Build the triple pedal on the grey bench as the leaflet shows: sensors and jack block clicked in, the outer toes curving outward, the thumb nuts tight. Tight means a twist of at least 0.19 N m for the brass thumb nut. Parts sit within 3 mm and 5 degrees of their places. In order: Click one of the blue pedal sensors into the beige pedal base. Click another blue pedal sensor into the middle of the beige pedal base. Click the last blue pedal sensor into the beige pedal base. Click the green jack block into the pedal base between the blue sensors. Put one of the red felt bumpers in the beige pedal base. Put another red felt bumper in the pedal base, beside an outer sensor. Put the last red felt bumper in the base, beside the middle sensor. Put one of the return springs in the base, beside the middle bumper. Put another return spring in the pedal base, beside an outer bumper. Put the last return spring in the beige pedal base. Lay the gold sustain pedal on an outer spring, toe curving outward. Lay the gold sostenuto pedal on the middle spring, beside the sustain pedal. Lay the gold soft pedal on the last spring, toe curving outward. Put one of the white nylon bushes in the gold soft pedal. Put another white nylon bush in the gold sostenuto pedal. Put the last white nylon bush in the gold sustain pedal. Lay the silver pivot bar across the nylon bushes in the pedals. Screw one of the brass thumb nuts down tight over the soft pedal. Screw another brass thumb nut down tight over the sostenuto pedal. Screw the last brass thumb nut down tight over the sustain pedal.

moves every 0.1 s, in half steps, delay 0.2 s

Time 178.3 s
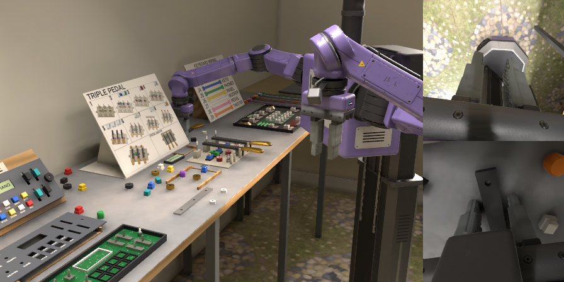C517 R472651747499600500407500537036e553571744 L563588499500600500424500566027e635574490

hold
hold
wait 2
R502478500
R504454498
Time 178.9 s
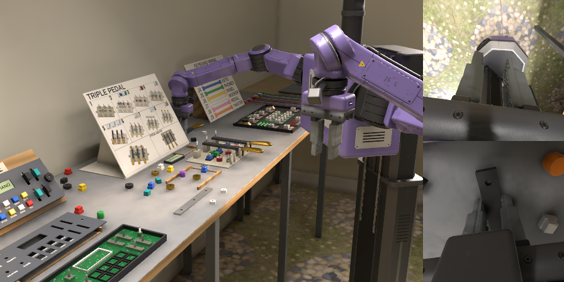C517 R472651747500600500407500537021e553571744 L563588499500600500424500566027e635574490

R512422497
R525408497500498498500
R541414493500484498500
R559436491500466498500
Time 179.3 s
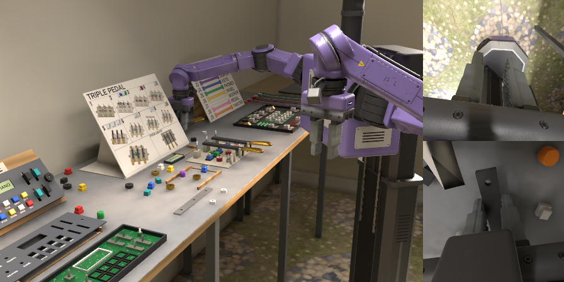C517 R474639747499600500407499537021e558571746 L563588500500600500424500566027e635574490

R582464488500442500500
R598484486500424498500e594566523
R611496483500410498500e599562516
R613498483502400498500
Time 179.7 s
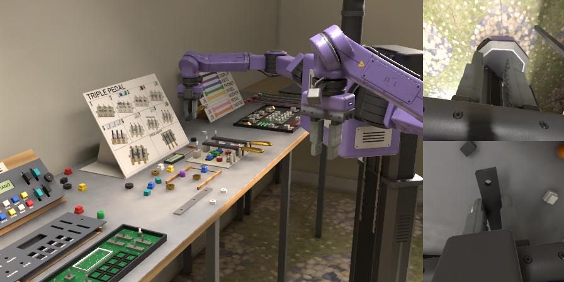C517 R488631745498600500400498507021e572580751 L563588500500600500424500566027e635574490

R609498485502396498500
R603498484502394498500
R595496479500394496500
R586494470500394498500
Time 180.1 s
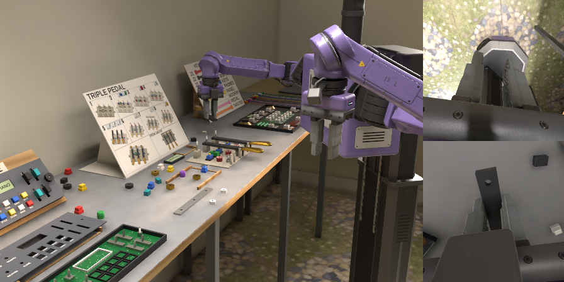C517 R507631742498600500416499446021e590588751 L563588499500600500424500566027e635574490

R572488456500394498500
R557486444502396498500
R536480432502396498500
R515478425500396500500
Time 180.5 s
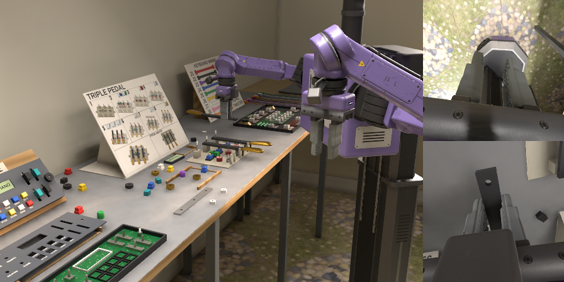C517 R521629734499600500468500405021e603588750 L563588500500600500424500566027e635574490

R493476423500394500500
R481478423500394500500
R471476424500394500500
R469476426500394500500
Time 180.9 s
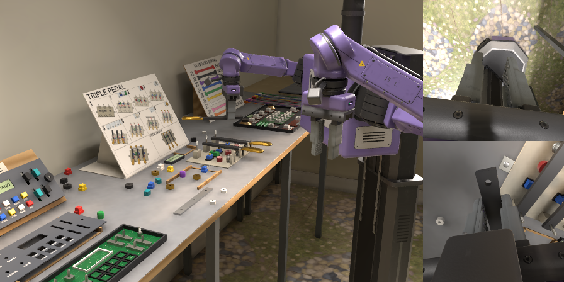C517 R521625721500600501534501406021e598583751 L563588499500600500424500566027e635574490

R467476425500396500500
R467476425500396500500
R465476423498396500500
R465476423498396500500
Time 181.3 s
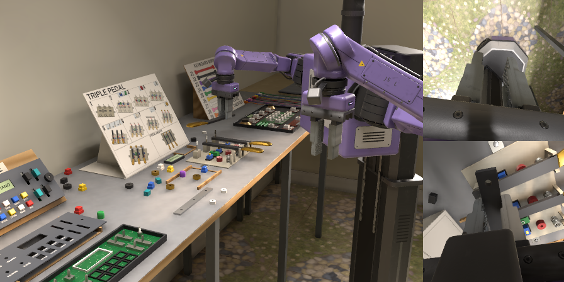C517 R516622709500600501580500440021e588580752 L563588499500600500424500566027e635574490

R463474421498396502500
R463474419498396502500
R462478415498398502500
R462488415498402500500
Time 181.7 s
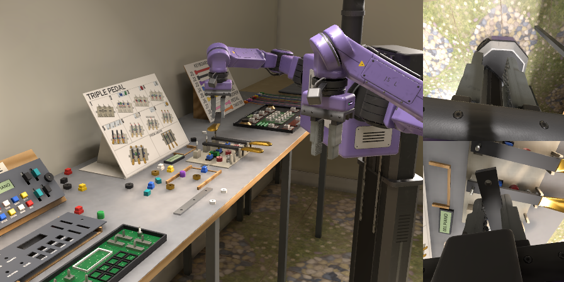C517 R508617693500600501599500512021e568574750 L563588499500600500424500566027e635574490

R463510421500410500500
R468534434500420500500
R478562451498426500500e456510479
R486578468498432500500e472518485
